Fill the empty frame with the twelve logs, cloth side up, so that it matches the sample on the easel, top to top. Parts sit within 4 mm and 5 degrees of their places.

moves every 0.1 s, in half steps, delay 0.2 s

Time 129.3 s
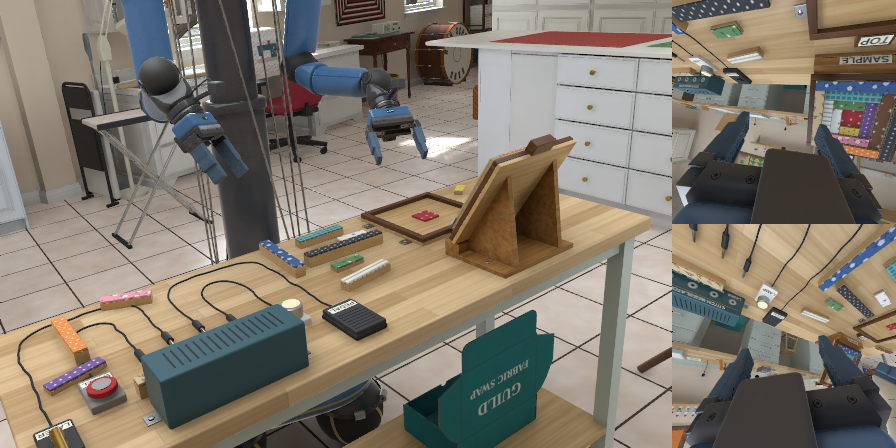C521 R441583537553580471523519596094e388558627 L527594587516558420598501521094e467554696

hold
B500500504
B501501515
B502503530
B502504544
B503505556
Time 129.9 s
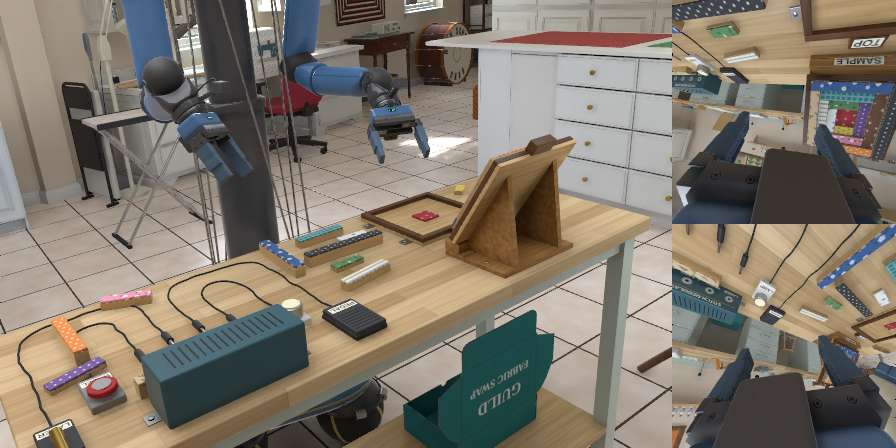C521 R448583537555580474518519596094e390558625 L531594592520558421597501525094e467554698

B503506564
B504506569
B503506571
B503506570
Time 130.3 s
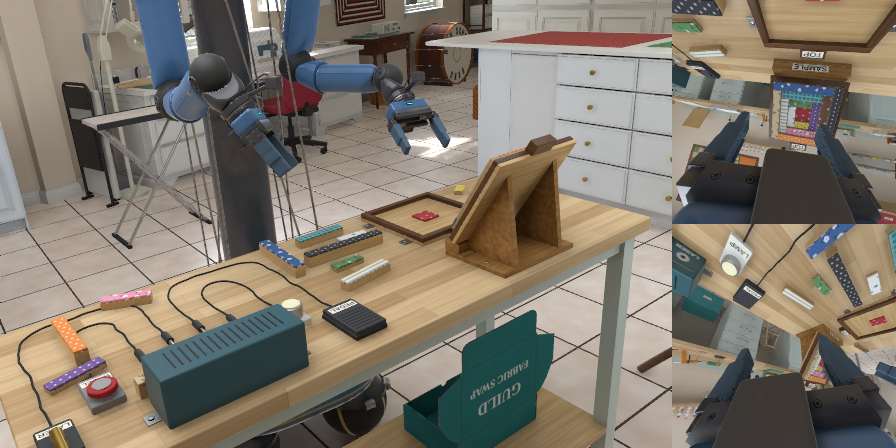C521 R476583543558580485500519598094e403558618 L548594612534558426590501543094e464554704

B503506564
B503505556
B502504545
B502502532
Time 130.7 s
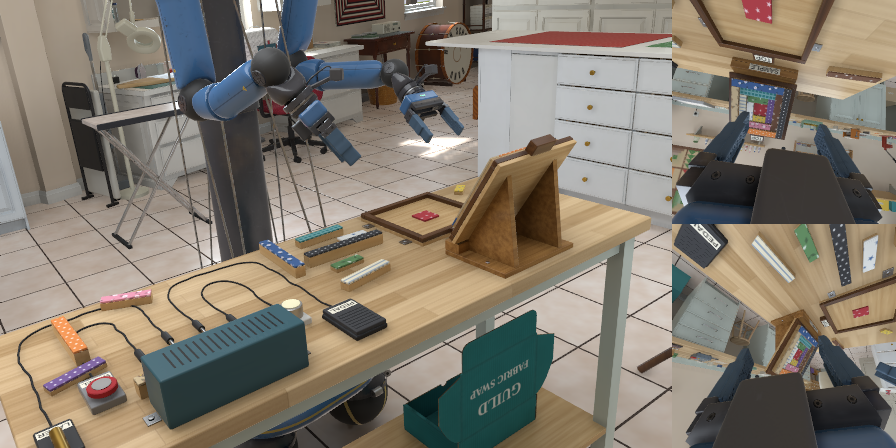C521 R506583556560580497479519596094e417558614 L561594639549558435579501561094e460554710

B501501517
hold
hold
hold
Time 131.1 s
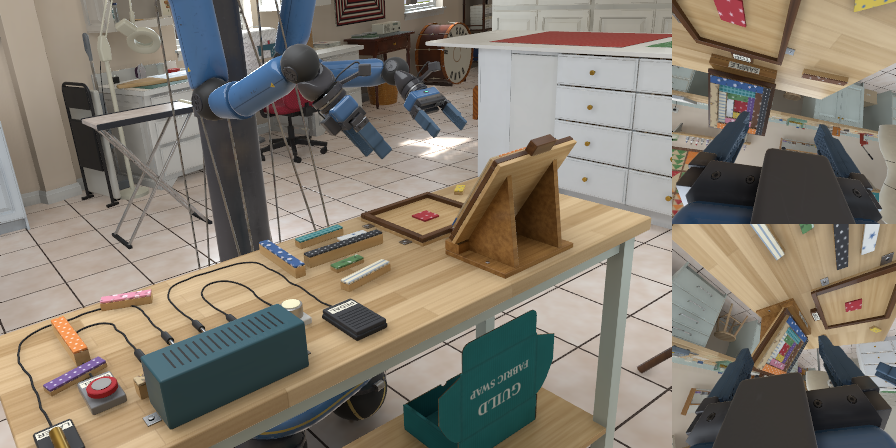C521 R512583559560580500475519595094e422558613 L563594644552558438576501565094e459554712

hold
hold
R501500502484478499500 L501500502515516484460
R500500500464454500460 L500500500530534466460
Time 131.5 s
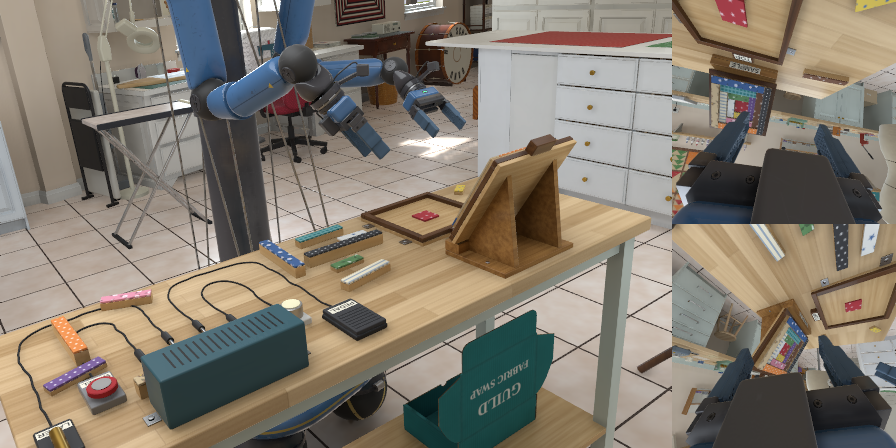C521 R512583559560580500473521594094e422558613 L563594644552558438577499564094e459554712

R499500498451434499460 L499500498544548448460
R500498500440422500460 L500500500552558437460
R500498500436416500500 L498500501557562435463
R500500500436414500460 L500498500556562433500
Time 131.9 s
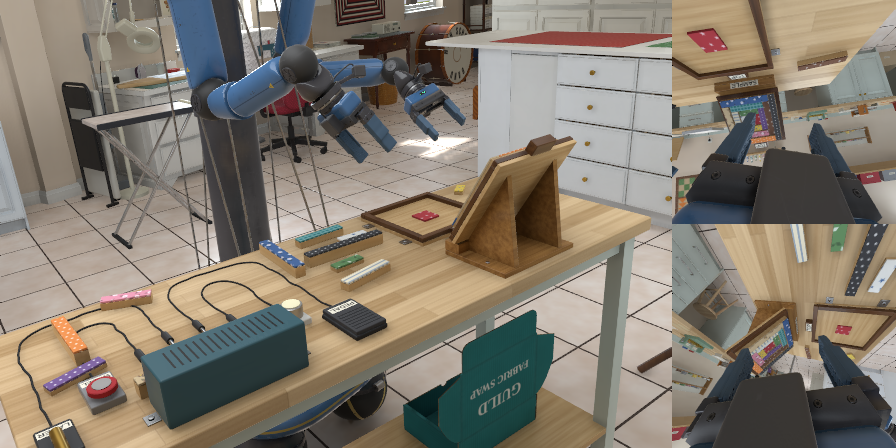C521 R512583559560580500433551553076e422558613 L563594644552558437583449523056e459554712

R500500500436414500472 L500498500556562433500
R500500500435414498500 L501500502556562433500
R500500500435414498500 L500500500557562435500
R498500501436414500500 L500500500559562434500
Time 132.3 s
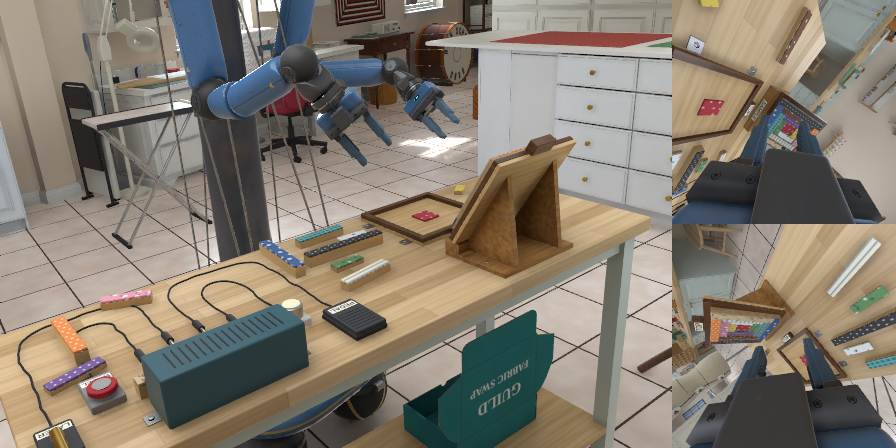C521 R512583559560580500421560485049e422558613 L563594644552558437551420468040e459554712

R498498501436414500500 L500498500558564432500
R500498500433412499500 L500500500556564433500
R500500500433412499500 L500500500556562433500
R500500500437416499500 L500500500556562433500
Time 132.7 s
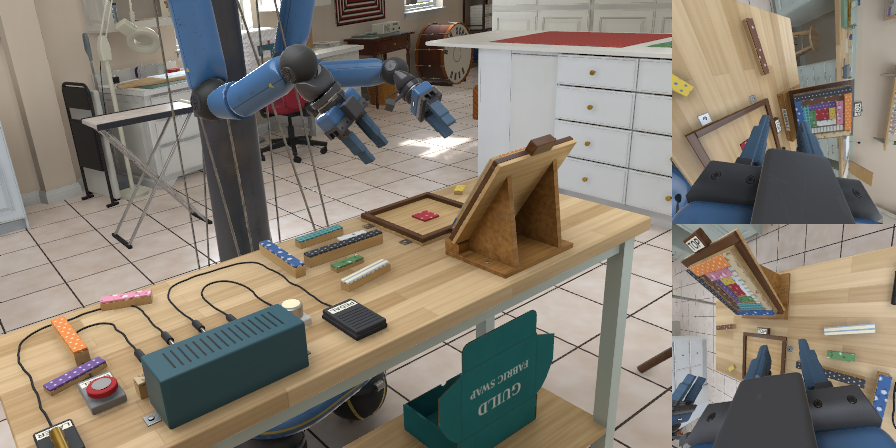C521 R512583559560580500455534417041e422558613 L563594644552558437484434426040e459554712

R500500500444426498500 L498500501559564434500
R496502506453438500500 L500500500557562435500
R478510533474452501500 L500498500549554441500
R459520562495466504500 L504500500542546453500
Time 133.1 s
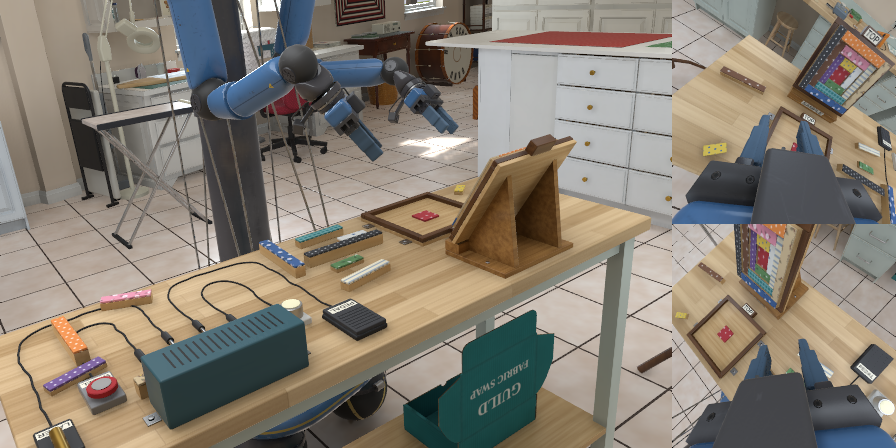C521 R512583560560580500509494401041e421558613 L563594644552558438428490431040e459554712

R448524576505472506500 L527500500527538478500
R445524580506472508500 L551500500512532501500
R447526579506472508500 L562498495508532512500
R452528576506472508500 L563500492510532515500
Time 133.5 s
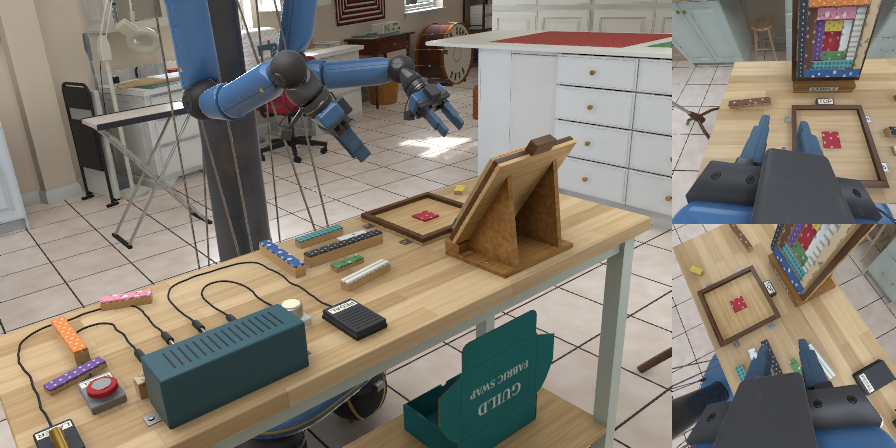C521 R499588577554582516535495407041e414559621 L570594644542562434410517459040e467556707

R460526568503474507500 L561498497511532514500
R468524558503480505500 L557496508512532512500
R481518538502488504500 L543496528512532512500
R492512520 L524496550514530511500
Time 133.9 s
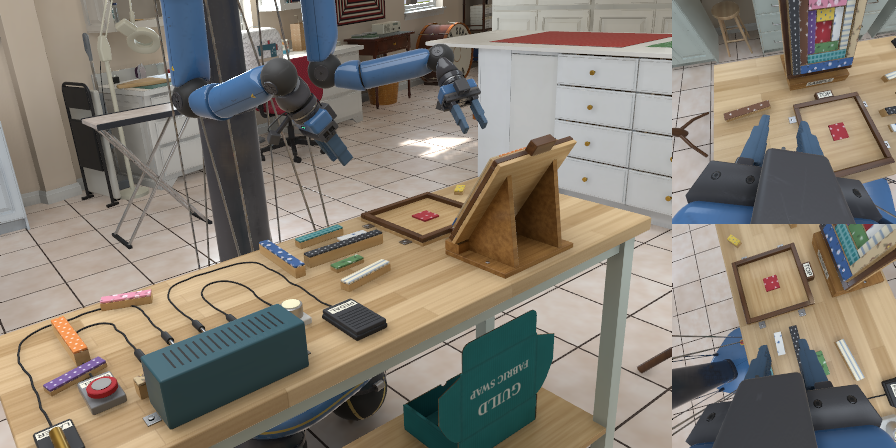C521 R492594591547584527551499414041e406558628 L583594645518571432402510484040e491559699

R497506508 L502496564515530508500
L483500566515532508500
L470502568517532507500
L465504566518530505500
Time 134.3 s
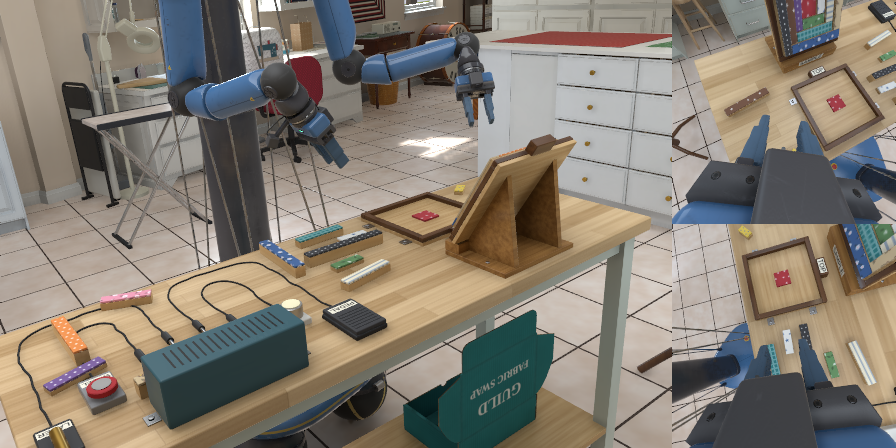C521 R491595593546584527552500414041e405558629 L584593656500578437400505506040e504557699

L463506558515528504500
L466506550512524503500
L476506534509514500500
R500500500 L485508519
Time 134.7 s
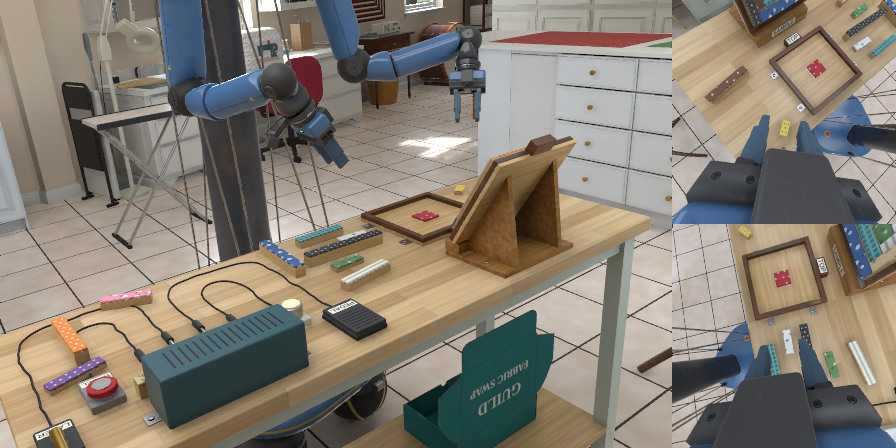C521 R491595593546584527552500414041e405558629 L576595670485584448404500528040e506557700

L493506508
L497502504
hold
hold
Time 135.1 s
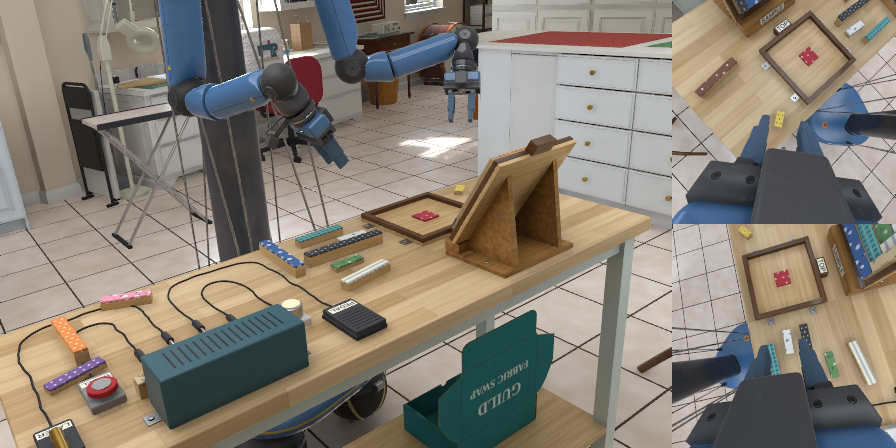C521 R491595593546584527552500414041e405558629 L574596672485585449404500529040e504557701

hold
R500502500 L500502500
R500512500e502512499 L500512500e500512500
R500526500e502528499 L500526500e500528500
R500538500e500540500 L499538498e500540500
R500546500e500542500 L499546498e500542500
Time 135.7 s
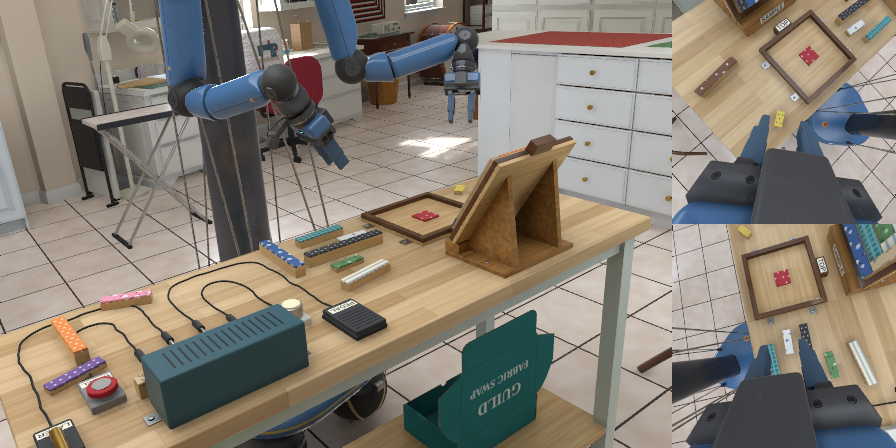C521 R491598593546584527552500414041e405561629 L574598672485585449404500528040e504560701

R500552500e498542501 L500552500e500542500
R500546500e500542500 L500546500e500542500
R498540501e500542500 L500540500e500542500
R498542501e500542500 L500542500e500542500
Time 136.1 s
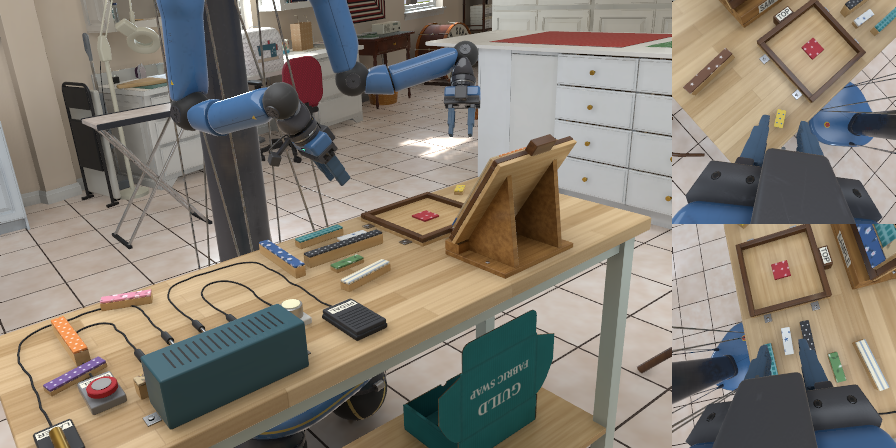C521 R491608593546584527552500414041e405570629 L574608672485585449404500529040e504569701

R500542500e500542500 L500542500e500542500
R500540500e502542499 L500538500e500542500
R500540500e502542499 L500538500e500542500
R500542500e500542500 L500542500e500542500
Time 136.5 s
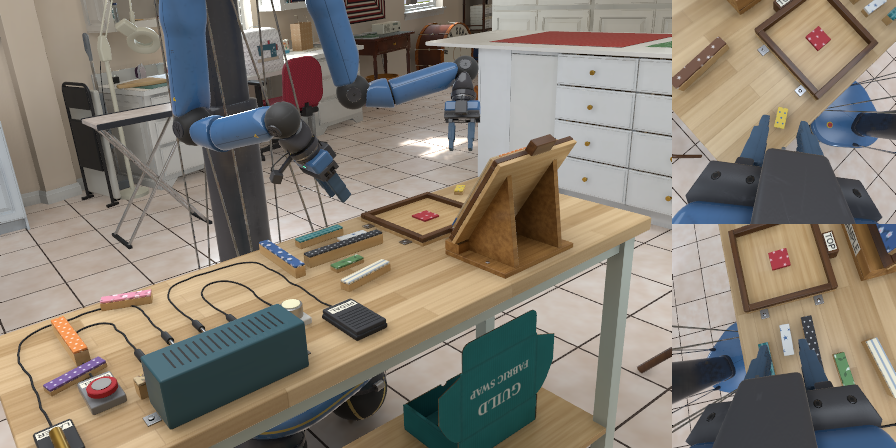C521 R491617593546584527552500414041e404579629 L574618672485585449404500528040e504579701

R500540500e502542499 L498542501e500542500
R500538500e502542499 L498538501e500542500
R500532500e502542499 L500532500e502542499
R500522500e502534499 L500522500e503532501
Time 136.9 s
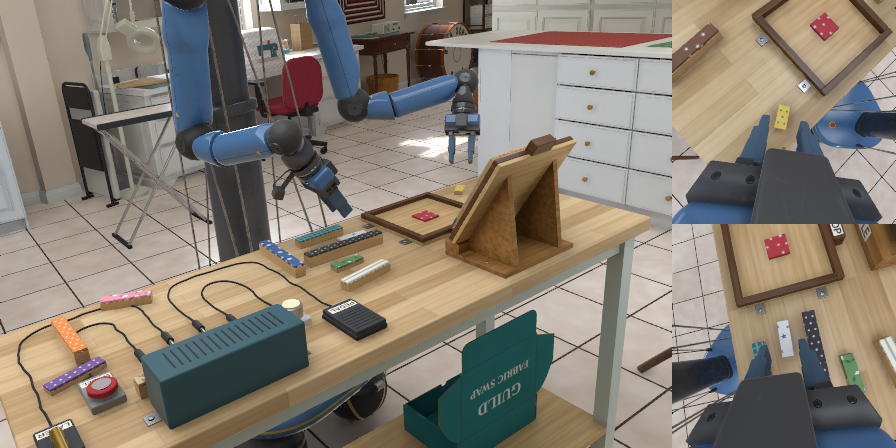C521 R491628593546584527552500414041e405588629 L574628672485585449404500528040e504588701

hold
hold
hold
hold
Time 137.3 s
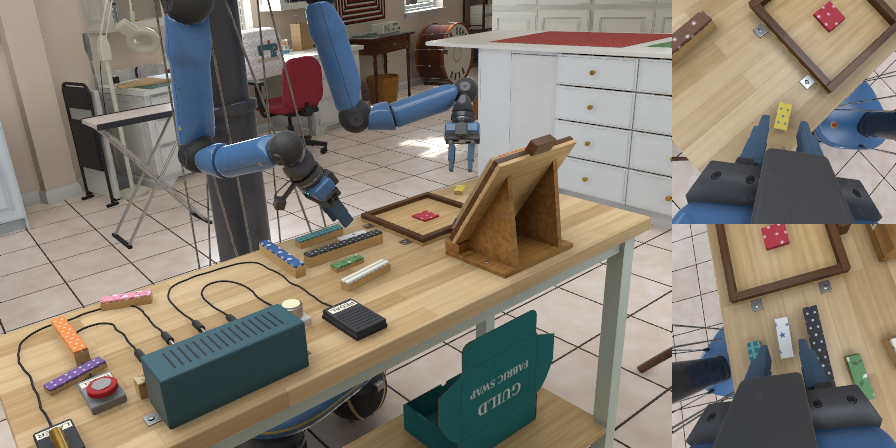C521 R491630593546584527552500414041e405593629 L574630672485585449404500528040e504592701

L499502498
L496512487500504500500
L492524475500508500500
L492534475500510500500
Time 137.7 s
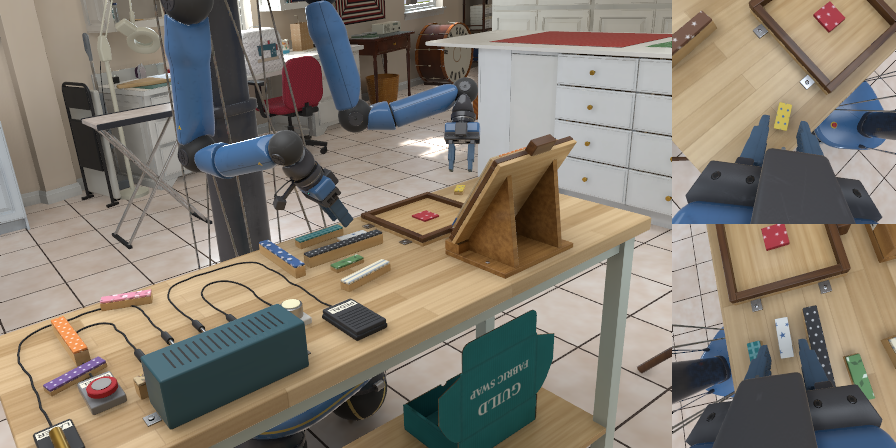C521 R491630593546584527552500414041e405593629 L574632670484585449405500530040e504592700

L492538479500510500500
L495532485
L497524488
L497516493
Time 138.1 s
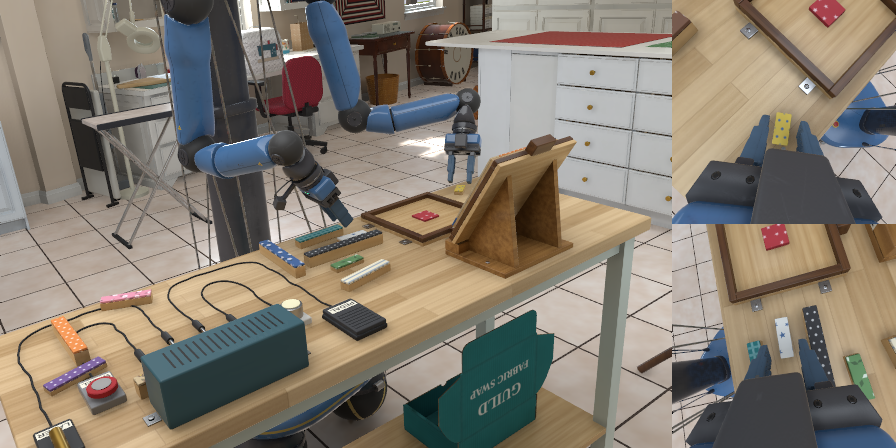C521 R491630593546584527552500414041e405593629 L572639666481585450407500536040e504592699

L498508496
hold
L500500500
L500500500500500500460
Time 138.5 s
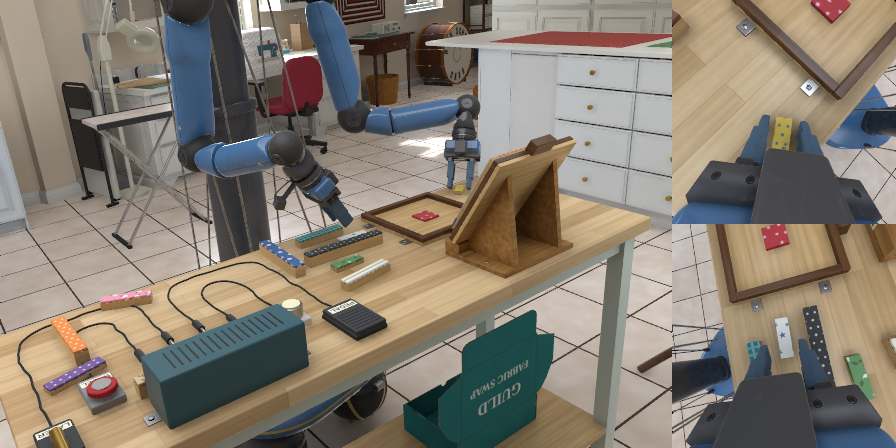C521 R491630593546584527552500414041e405593629 L572641665481585450407500535040e503592699

hold
hold
hold
hold
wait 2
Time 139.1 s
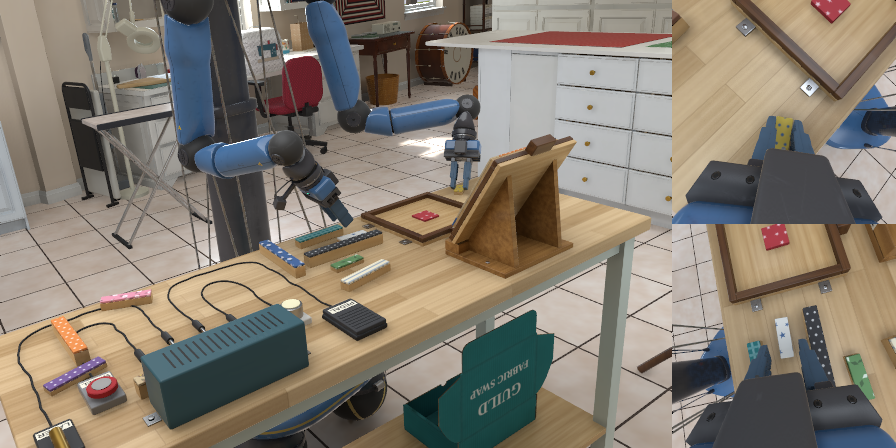C521 R491630593546584527552500414041e405593629 L572641665481585450407500536023e503592699

hold
L500484500
L498466496
L488456475500506500500
L475452448498512501500
L465456424498520501500
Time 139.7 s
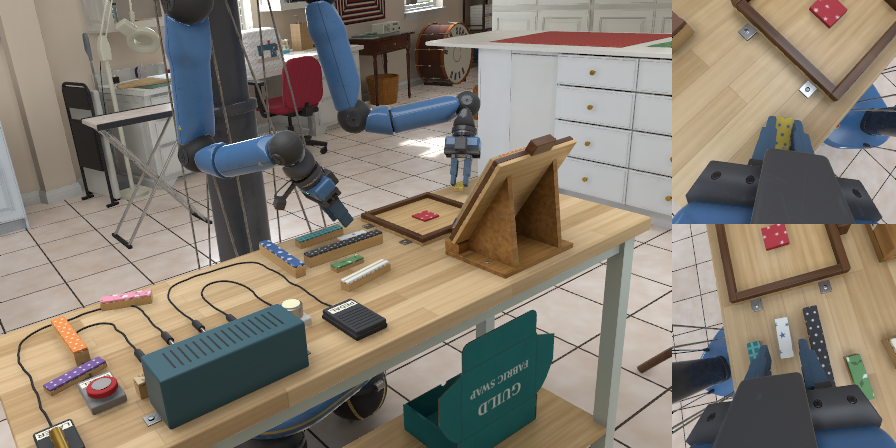C521 R491630593546584527552500414041e405593629 L572636664481585451407500536023e503592699

L459464411500528500500
L457470406500530500500
L457474403498530501500
L456480404498530501500
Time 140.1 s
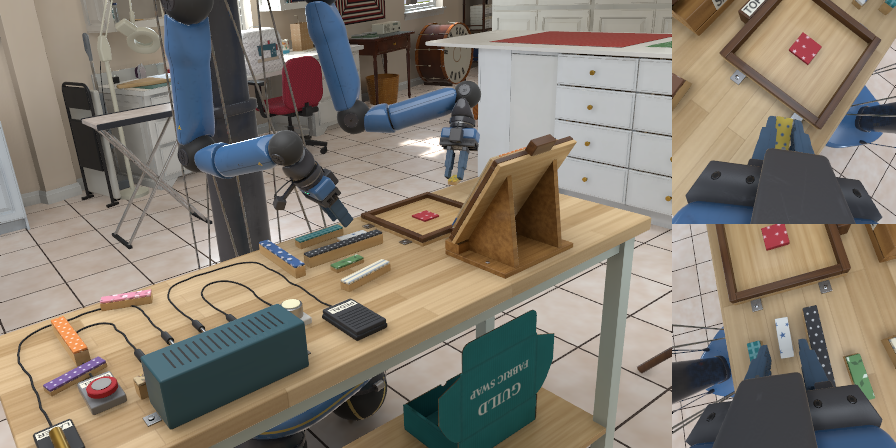C521 R491630593546584527552500414041e405593629 L564628647473585455414500551023e504592695

L456488404498530501500
L455498402500532500500
L458506405500530500500
L465522419498526501500
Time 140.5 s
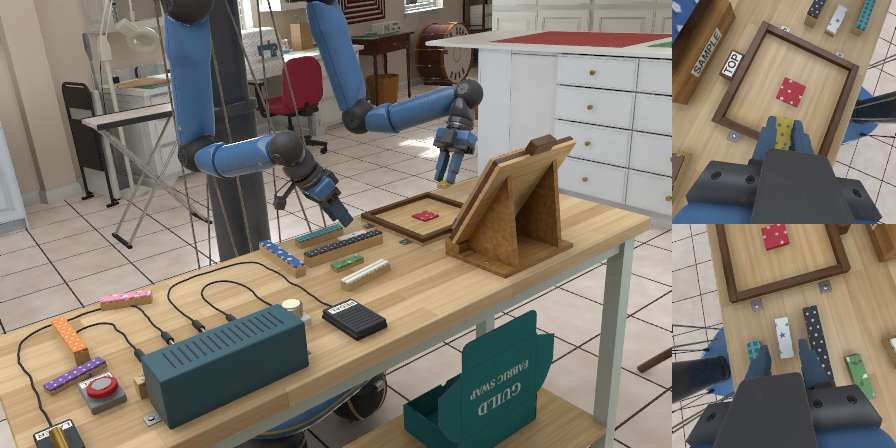C521 R491630593546584527552500414041e405593629 L552624623462585463431500572023e508590687

L473536440498520501500
L484534468499512498500
L495524489499504498500
L499512498
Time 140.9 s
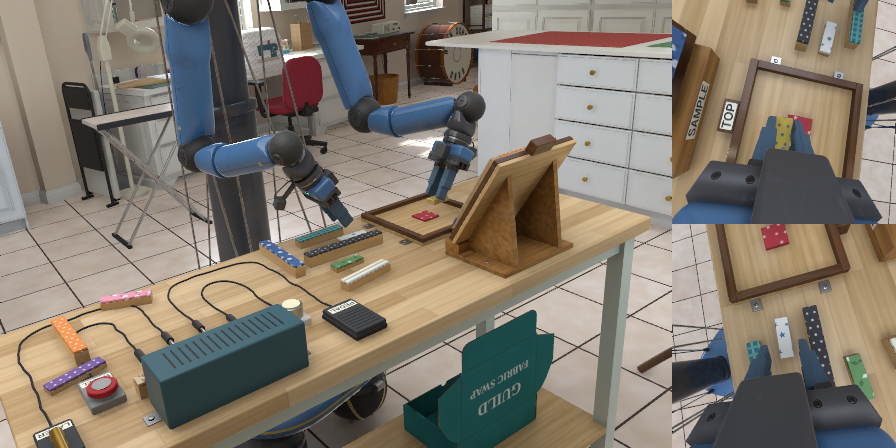C521 R491630593546584527552500414041e405593629 L546630610457585470443500582023e511588679

hold
hold
hold
R510514506 L502512499
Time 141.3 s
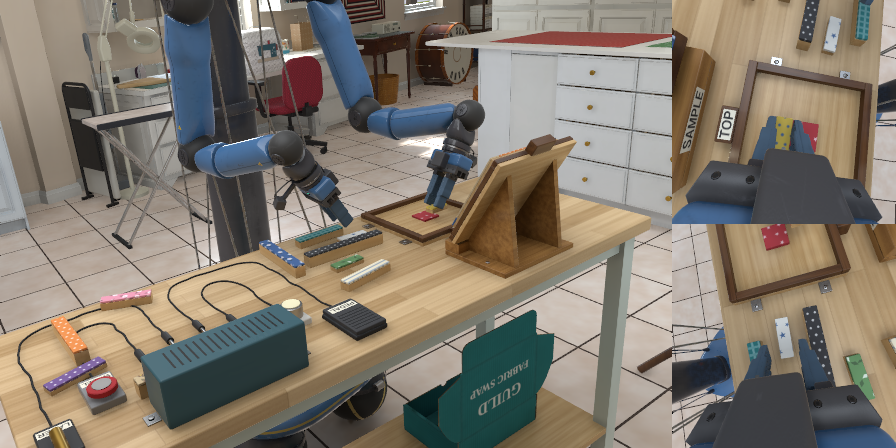C521 R491630593546584527552500414041e405593629 L546632609457585469443500582023e511588679

R520530515 L502524499501500502500
R524536517502500499500 L500528500
R523534516 L498524501
R520528513500502500500 L497516504
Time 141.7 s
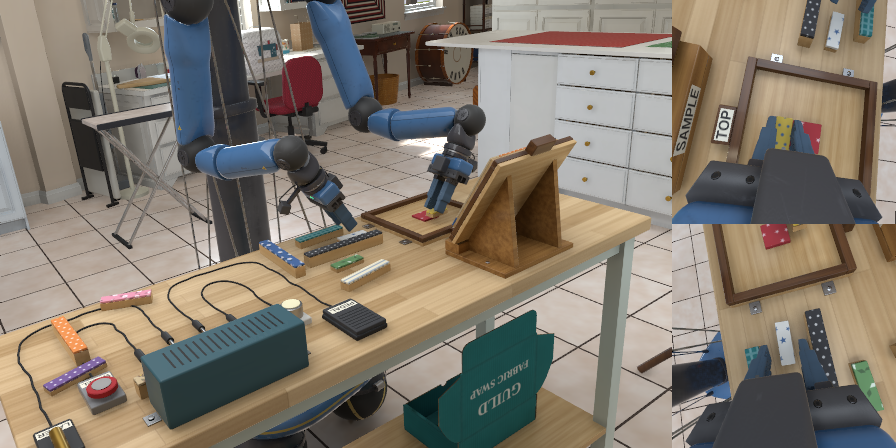C521 R495636595546584528552500414041e405593628 L546636609456585470443499582023e511588679

R513520509 L496510506
R507514505500500500500 L495506504
R504508503
L500500500
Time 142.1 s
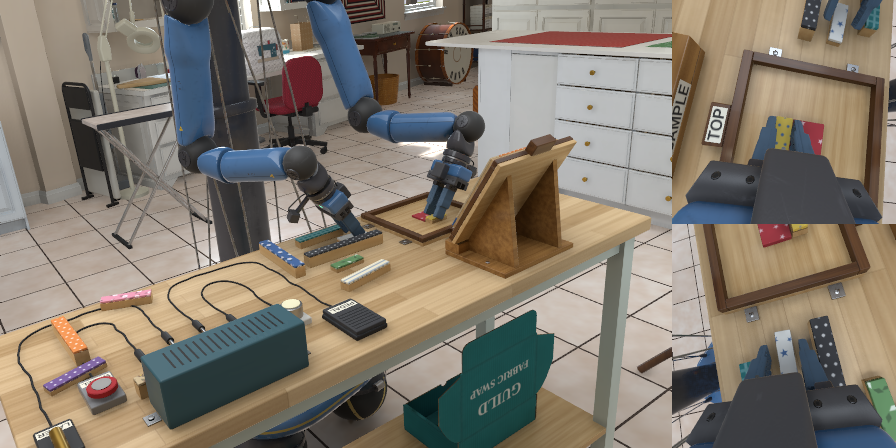C521 R498641597546584528551500414041e405593627 L545639610456585470443500582023e510588680

hold
R500500500500500500460 L501500502500500500514
hold
hold
R500498500
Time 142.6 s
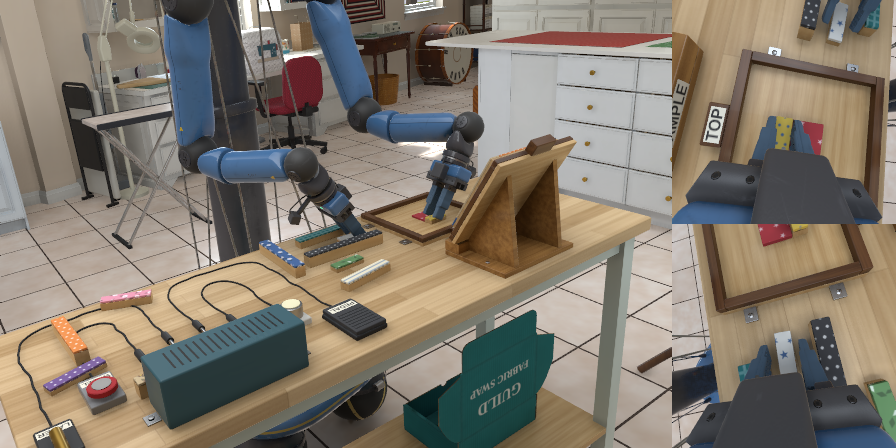C521 R498641597546584528551500414039e405593626 L545639610456585470443500582023e510588680

hold
hold
hold
hold
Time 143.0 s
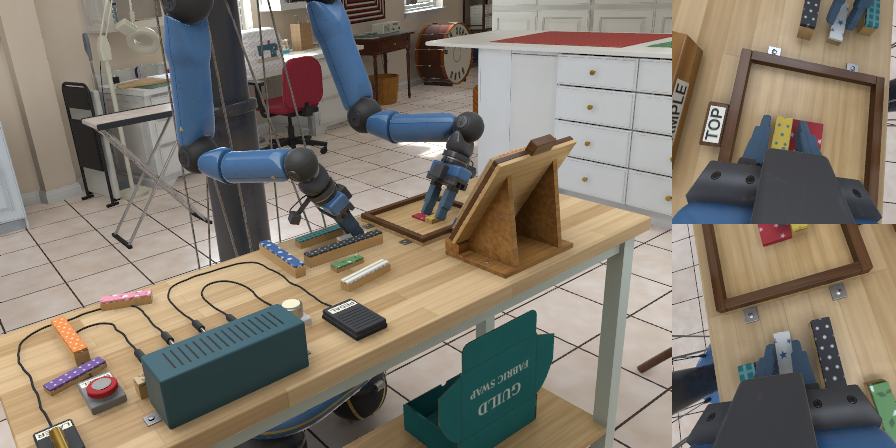C521 R498641597546584528551500414023e405593626 L545639610456585470443500582037e510588680

R500484500 L500486500
R503466501500502500500 L500470500500498500500
R511456504500508500500 L507464501498488501500
R519454507500518500500 L514464502498476501500
R526464507500528500500 L521464501498468501500
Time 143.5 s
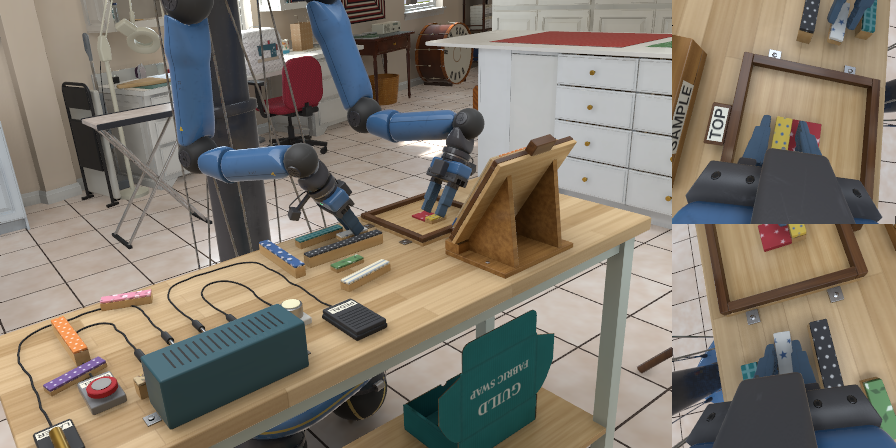C521 R499636597547584527550500413023e405593626 L546635610457585469441500581037e510588681

R531474509500534500500 L525466501498466501500
R533482508500536500500 L529470504501464502500
R535484508500538500500 L529472504501464502500
R536488509500538500500 L529472504498464501500
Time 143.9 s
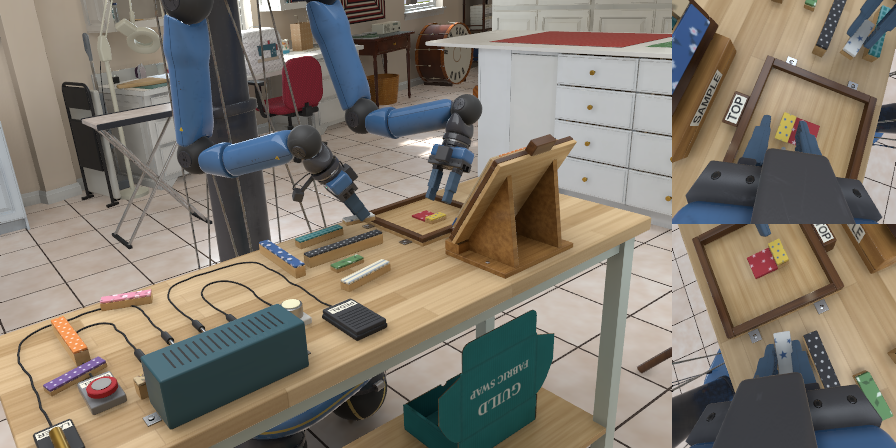C521 R506629599552585514526500404023e404593625 L552627611467584457421500561037e508589684

R534490510500538500500 L531472505498464501500
R534492510501538497500 L532472507498464501500
R534494510501538497500 L532472507498464501500
R534496510500538500500 L532474507498462501500
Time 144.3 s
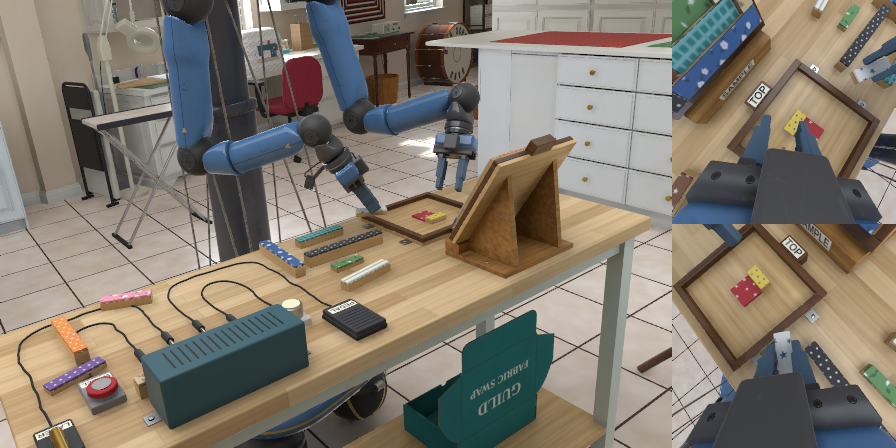C521 R513627601553585501501500400023e406593622 L557621612477583450409499541037e507590686

R534496510500538500500 L532474507497464499500
R534496510500538500500 L533474508499464498500
R534498510500536500500 L535474508500464500500
R533500508501536502500 L535476508498464501500
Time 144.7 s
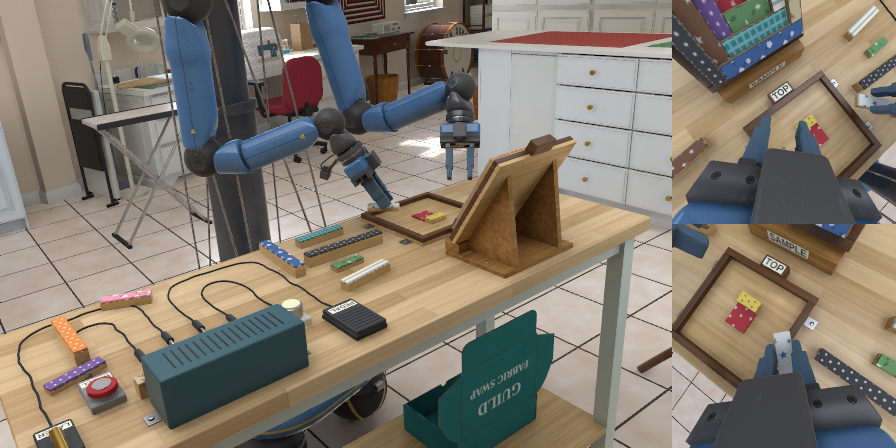C521 R520626603552584485472500404023e413594620 L565615613492583444401500514037e505591688

R531502509501538502500 L535476508497464499500
R532504511500538500500 L533480508499468498500
R532506511500538500500 L529484508500474500500
R530508512502538499500 L523490507500484500500
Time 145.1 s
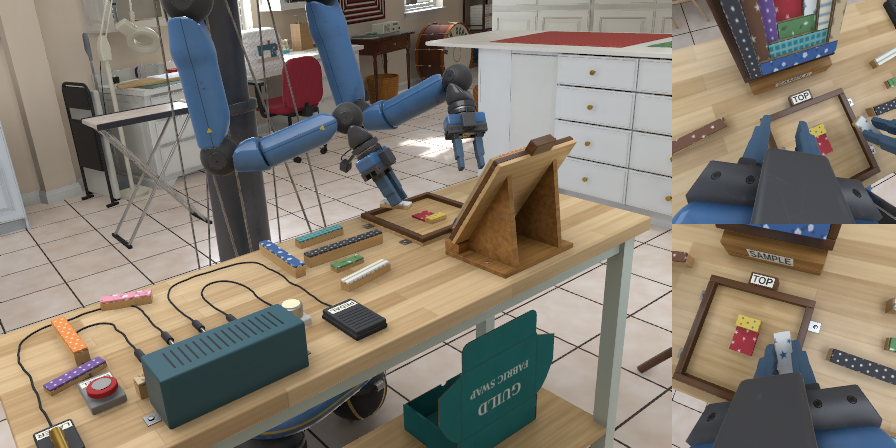C521 R527626605545585471447500415023e424593620 L572610615508582443401500486037e505591688

R529508510500536500500 L518496505500492500500
R525512510500532500500 L510500502
R521514507500528500500 L503500501
R514518506500518500500
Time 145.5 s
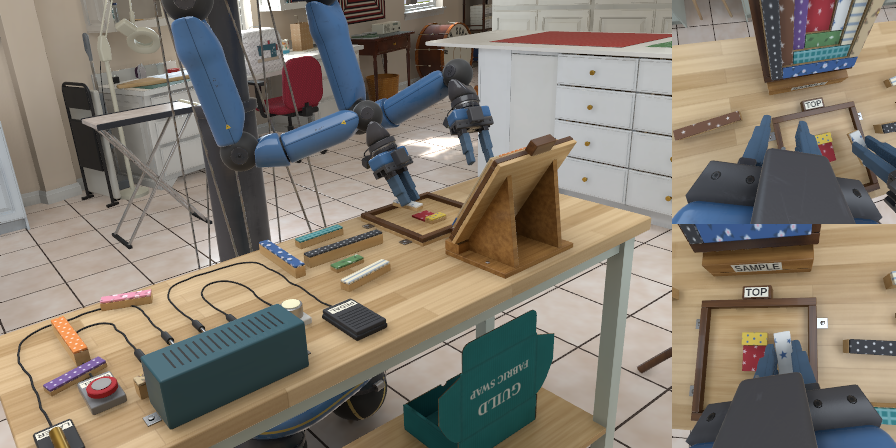C521 R534628608536584460425500434023e436591623 L577609616514582445403500475037e506591688

R509516505
R504510503
R500502500502500499500
hold
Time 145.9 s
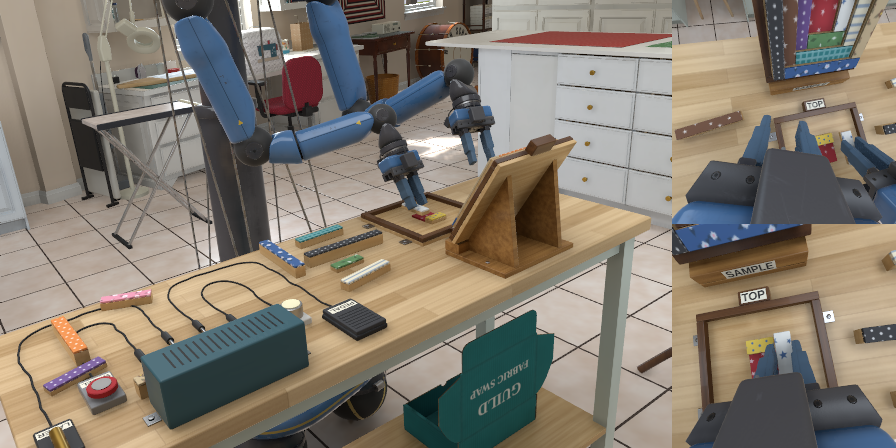C521 R537632609531584456418500442023e440590624 L577609616514582445403500476037e506591688

hold
hold
R500512500
R498524501
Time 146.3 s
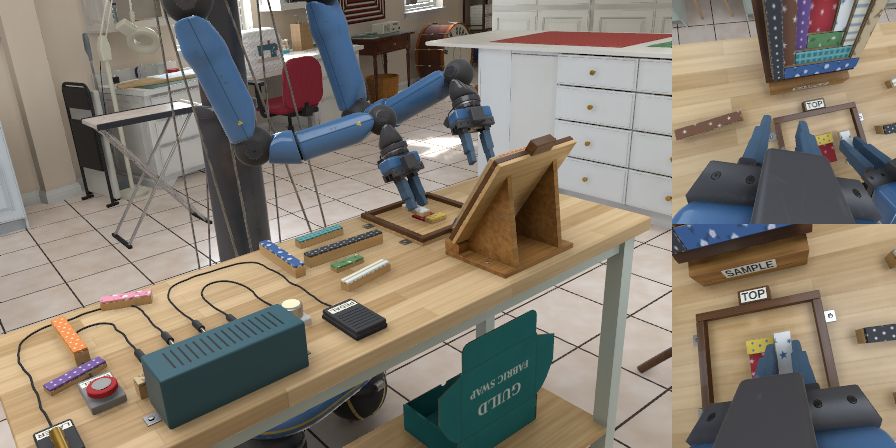C521 R537632609531585457418500442023e440590623 L577609616514582445403500476037e506591688

R497528499
R500524500
R504516503
R507508505
